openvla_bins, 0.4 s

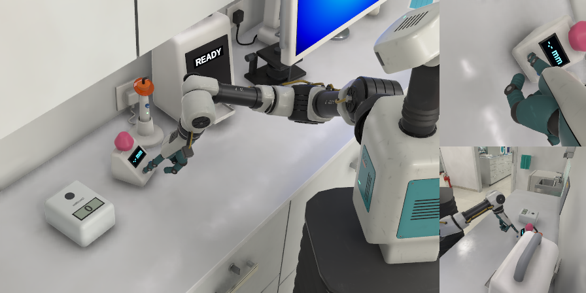R -86 59 1872, 32 62 71, -93 9 35, 0, tips 38 83 86, 27 147 92, 6 40 64, -10 38 58, -17 29 69. Camera 2140, 4 -76 -65

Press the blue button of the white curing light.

136 116 113 128 128 128 0 128 128 128 129 126 131 128 128 128 128 128 128 127 129 126
